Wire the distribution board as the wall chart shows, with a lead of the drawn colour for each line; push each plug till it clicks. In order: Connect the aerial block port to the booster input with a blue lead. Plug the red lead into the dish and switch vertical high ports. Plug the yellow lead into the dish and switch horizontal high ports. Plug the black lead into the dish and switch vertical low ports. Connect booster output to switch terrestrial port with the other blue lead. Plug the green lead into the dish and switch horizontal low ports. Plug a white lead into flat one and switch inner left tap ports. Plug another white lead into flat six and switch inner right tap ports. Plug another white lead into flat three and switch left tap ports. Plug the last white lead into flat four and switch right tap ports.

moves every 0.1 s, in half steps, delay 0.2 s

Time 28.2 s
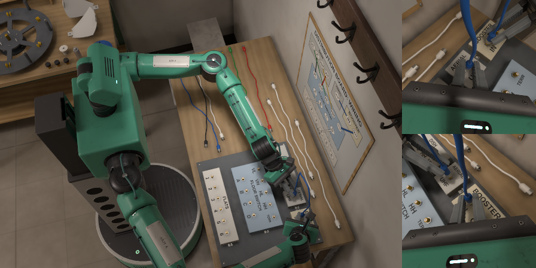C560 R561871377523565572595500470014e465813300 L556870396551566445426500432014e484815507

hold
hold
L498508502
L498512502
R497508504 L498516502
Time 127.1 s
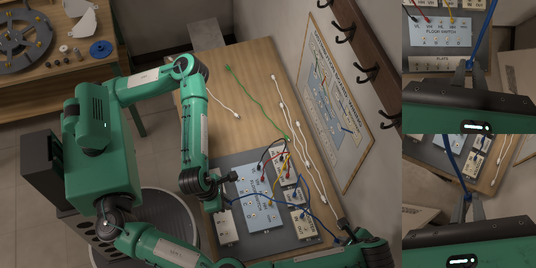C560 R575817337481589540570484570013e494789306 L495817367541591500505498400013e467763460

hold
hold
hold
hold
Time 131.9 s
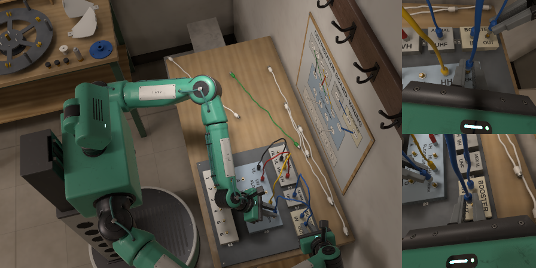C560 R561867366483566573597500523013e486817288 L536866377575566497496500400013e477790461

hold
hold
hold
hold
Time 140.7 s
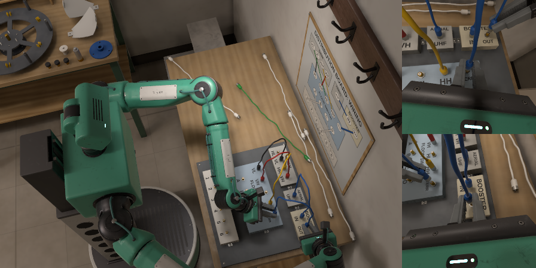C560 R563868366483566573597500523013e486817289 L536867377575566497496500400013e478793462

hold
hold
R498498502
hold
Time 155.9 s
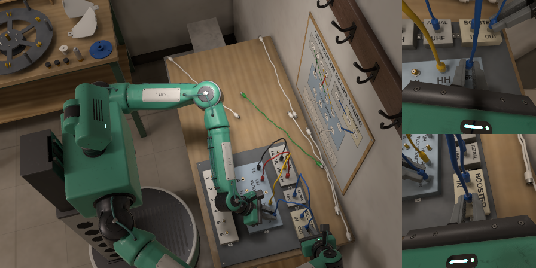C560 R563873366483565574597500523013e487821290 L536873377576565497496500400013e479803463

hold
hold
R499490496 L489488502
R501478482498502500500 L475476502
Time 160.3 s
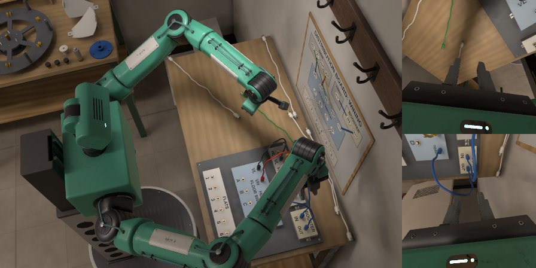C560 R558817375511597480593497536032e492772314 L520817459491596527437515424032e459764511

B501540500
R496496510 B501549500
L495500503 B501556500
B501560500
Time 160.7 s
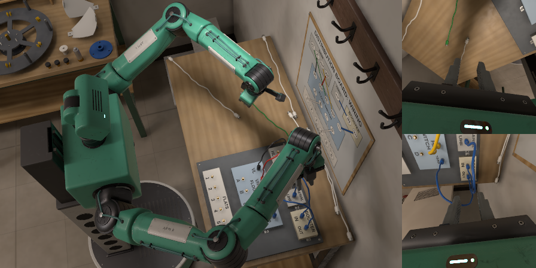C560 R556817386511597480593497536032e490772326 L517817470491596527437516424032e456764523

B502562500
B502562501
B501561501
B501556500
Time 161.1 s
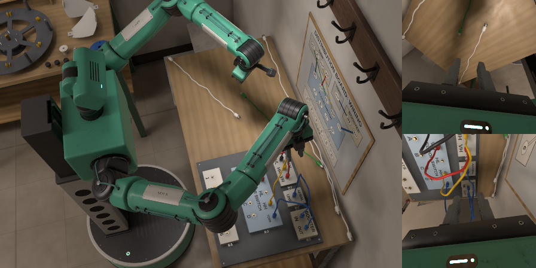C560 R550817412511597480593497536032e485772351 L512817496491596527437516424032e451764548

B501549500
B501541501
B501531501
B500519500
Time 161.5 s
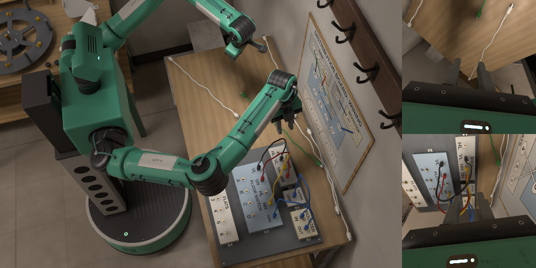C560 R545817437511597479593497536032e480772376 L507818522491596527437515424032e446764573

hold
hold
hold
hold
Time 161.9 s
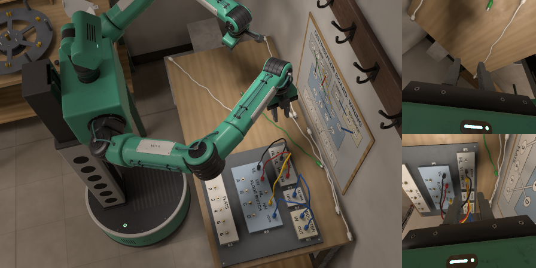C560 R543817447511597479593497536032e478772385 L505818532491596526437515424032e444764582

hold
hold
hold
hold
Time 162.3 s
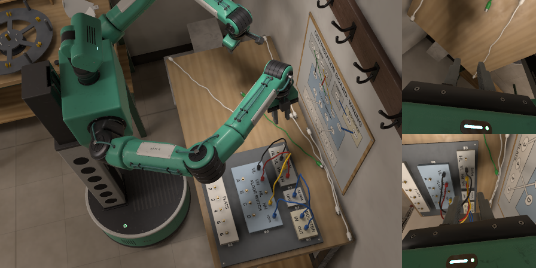C560 R544817445511597480593497536032e478772385 L505817530491596527437516424032e444764582

hold
hold
hold
hold
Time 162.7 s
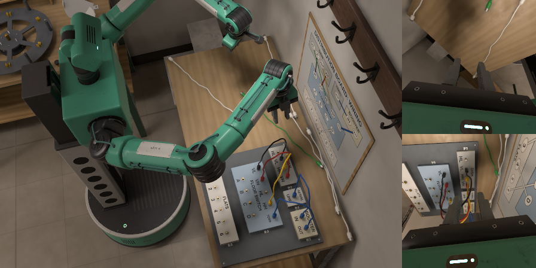C560 R544817446511597480593497536032e478772385 L505817530491596527437515424032e444764582

hold
hold
hold
hold
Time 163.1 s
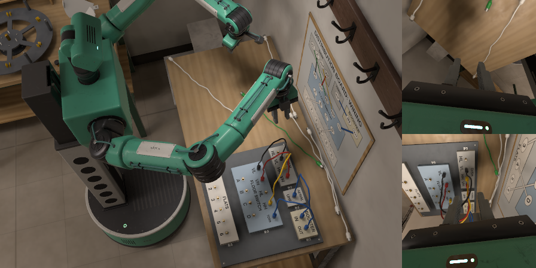C560 R544817446511597480593497536032e478772385 L505817530491596527437515424032e444764582

hold
hold
hold
hold
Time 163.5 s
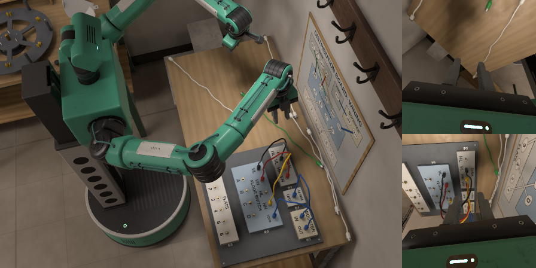C560 R544817446511597480593497536032e478772385 L505817530491596527437515424032e444764582

hold
hold
hold
hold
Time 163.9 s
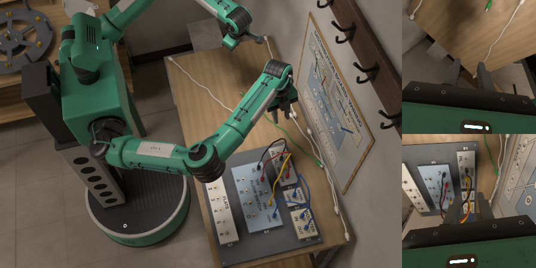C560 R544817446511597480593497536032e478772385 L505817530491596527437515424032e444764582

hold
hold
L503526494503502507500
L508556487508506513500e534530463
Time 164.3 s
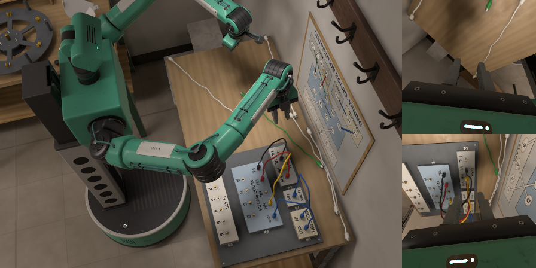C560 R544817446511597480593497536032e478772385 L505817530491596527437515424032e444764582

L513576480509508518500e536522443
L514580478509508518500e537528437
L513580480511508518500e542550440
L513580482511508520500e542560440
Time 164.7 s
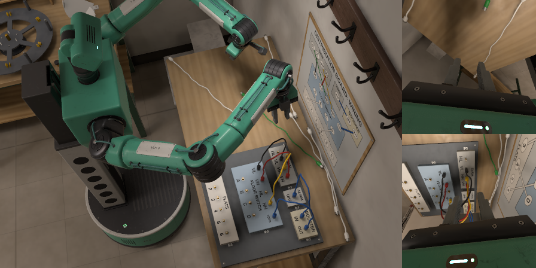C560 R544817446511597480593497536032e478772385 L507828528483593532433513427032e449768575

L513580482509508520500e541564438
L513582480509508518500e535568435
L513582480511508518500
L513580480511510518500
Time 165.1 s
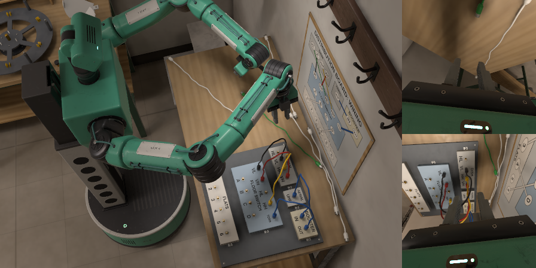C560 R544817446511597480593497536032e478772385 L511847523471587540427508432032e458780562

L513576482510508516500
L510570486508506513500
L505558493505504509500
L501544496e503538468
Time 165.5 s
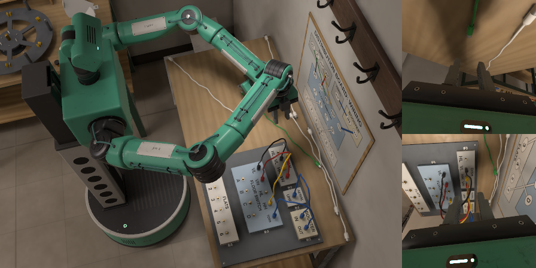C560 R544817445511597480593497536032e478772385 L515865518462579549422502437032e464796546

L498524500500502500500
hold
hold
hold
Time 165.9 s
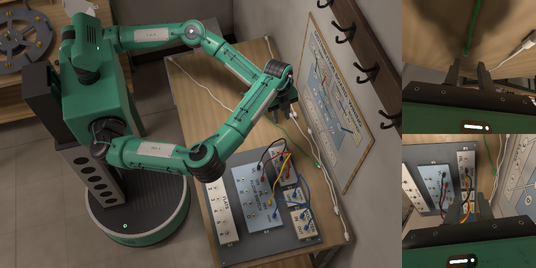C560 R544817446511597480593497536032e478772385 L516875517460576552421500439032e465805540

hold
hold
hold
hold
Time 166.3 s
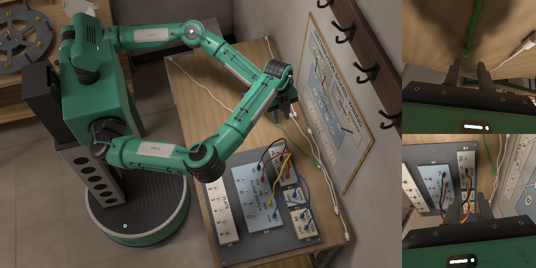C560 R544817446511597480593497536032e478772385 L516876517460576552421500439032e465805540

hold
hold
hold
L493512515500500500492
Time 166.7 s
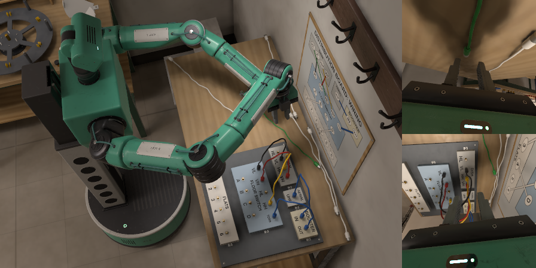C560 R544817446511597480593497536032e478772385 L516875517460576552421500439032e465805540

L490524525500498500500
L491528521
L492528511
L495524505
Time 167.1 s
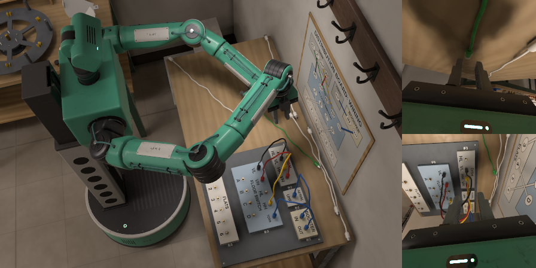C560 R544817445511597480593497536032e478772385 L515878519460576552421500438024e465806542

L498520502
L498510502
L496502501500500500500
hold
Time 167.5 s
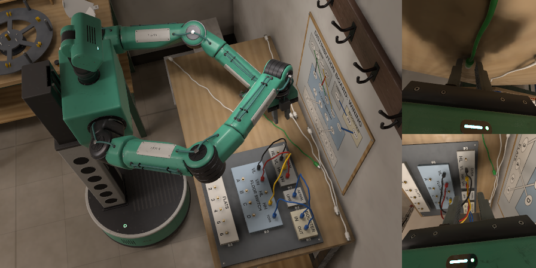C560 R544817445511597480593497536032e478772385 L515885521459576551421500438024e465810543

hold
hold
hold
L498500502
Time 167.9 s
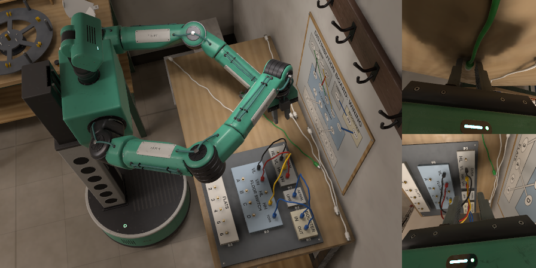C560 R544817446511597480593497536032e478772385 L514885521459575552421500438024e465810543

L498502502
L496502501
hold
hold
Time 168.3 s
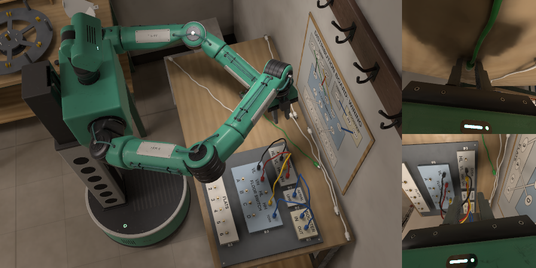C560 R544817446511597480593497536032e478772385 L515885521459575552421500438024e465810543

hold
hold
hold
hold
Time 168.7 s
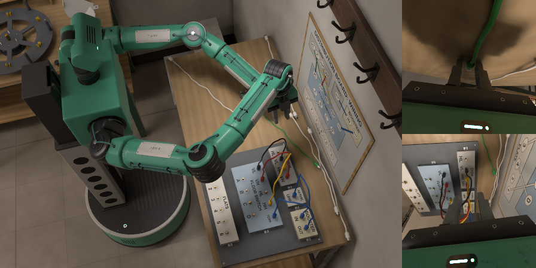C560 R544817446511597480593497536032e478772385 L515885521459575552421500438024e465810543

hold
hold
hold
L496502501500500500476
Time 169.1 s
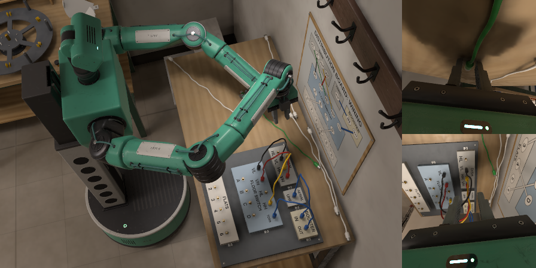C560 R544817446511597480593497536032e478772385 L515885521459575552421500438024e465810542

hold
L497502504
hold
R499504508498500500500 L497498506
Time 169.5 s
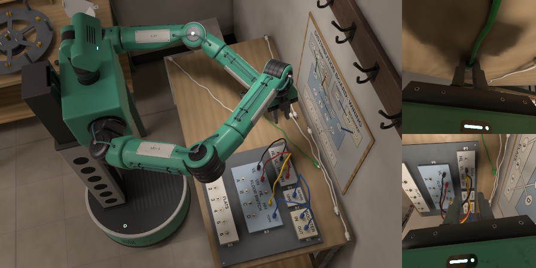C560 R543817445511597480593497536032e478772385 L514885520459575552421500438014e465810542

R499522520494498497500 L494488511
R498540534489494494500 L489478520
R499552542487494494500 L480474535e496468538
R499558544485494493500 L472476550500502500500
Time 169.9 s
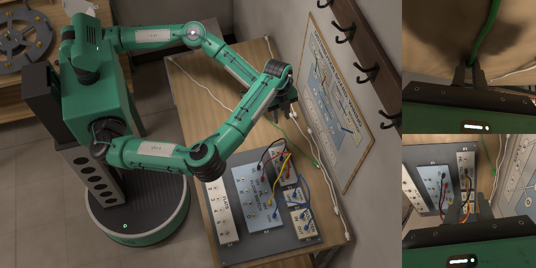C560 R544820447512597478593496536032e479773386 L514884521459575552421500438014e465809544

R501558545485492493500 L467482566
R500558547485492493500e523516558 L462488573500502500500
R500560547485494493500e520516562 L461492577500502500500
R501560545485494493500e520524564 L459492576500504500500
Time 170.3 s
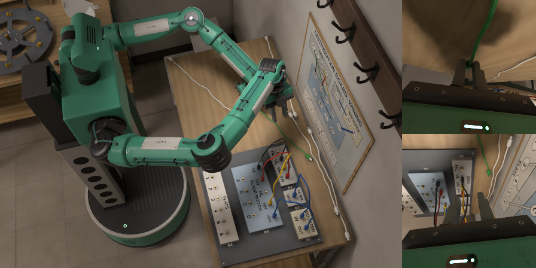C560 R544833457518593468591497542032e483777396 L509880532460575552421500439014e464801557

R501560545485494493500e520530566 L459492576
R501560545485492493500e517530568 L461490577500502500500
R500558547485492491500e515532569 L461490577500502502500
R501560545485494491500e513536571 L461492575500504502500
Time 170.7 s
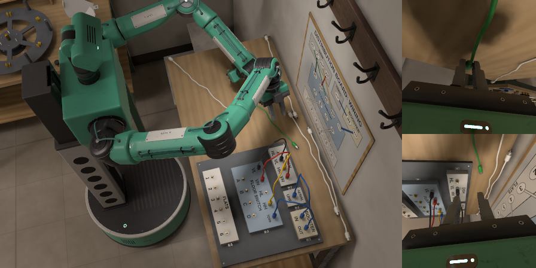C560 R545847467524588458589498546032e487781409 L500878549462576553419501441014e458795574

R501560545487494494500e510540573 L462492571
R501558541487494494500e507542570 L465492565500502500500
R500556536489494494500e504540563 L471494556
R499554528490494496500 L472496546
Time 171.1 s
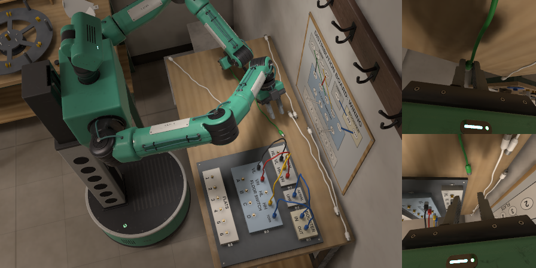C560 R546861477531581450586499551032e490787424 L492877565462575554418500443014e451790589

R501544518494496497500 L477498539e482494525
R499534508496498497500 L483498530
R498516502 L490496513
hold
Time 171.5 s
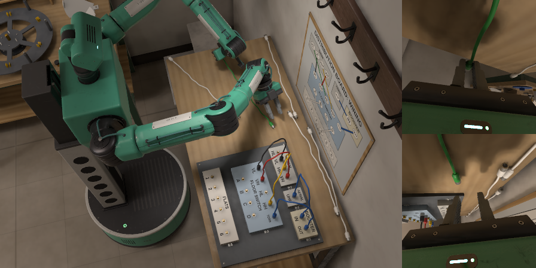C560 R547873484535576445584500554032e490795435 L486876577463576554417500443014e445788598

hold
R498498498
hold
R498498498
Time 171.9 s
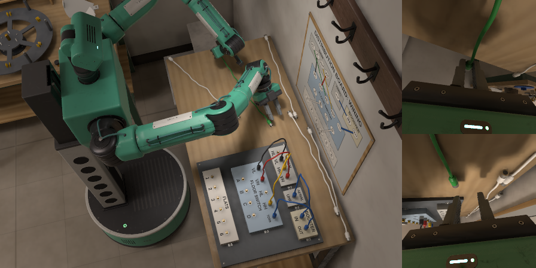C560 R546875484536575445584500555032e490797436 L485876579463576554418500443014e443787600

R499498496 L500498498
R499498494 L501498496
hold
hold
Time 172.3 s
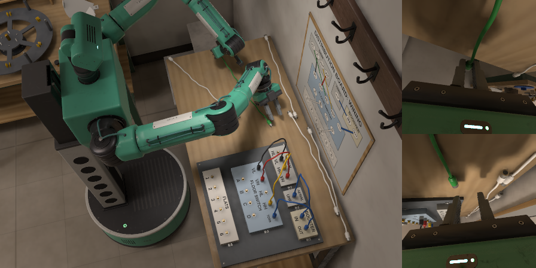C560 R547875484536575445584500555032e491797436 L485876579463576554418500443014e444787599

hold
hold
hold
hold
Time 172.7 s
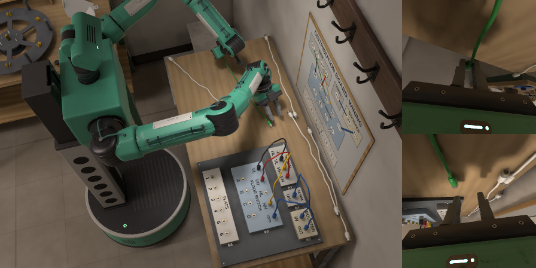C560 R547875484536575445584500555032e491797436 L486876578463576554417500443014e444787599

hold
hold
hold
hold
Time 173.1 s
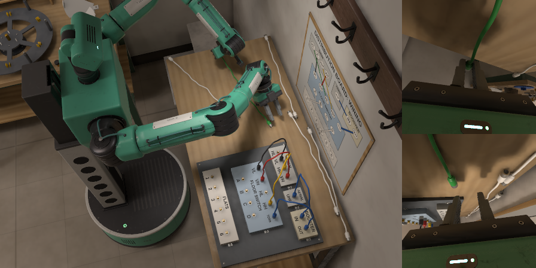C560 R547875484536575445584500555032e491797436 L486876578463576554417500443014e444787599

hold
hold
hold
hold
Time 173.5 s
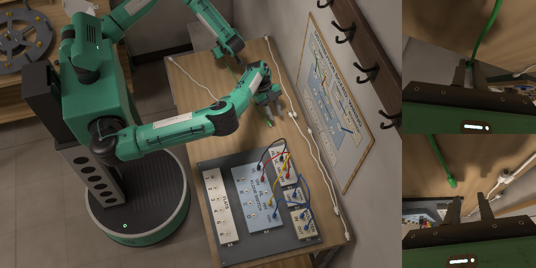C560 R547875484536575445584500555032e491797436 L486876578463576554418500443014e444787599

hold
hold
hold
hold
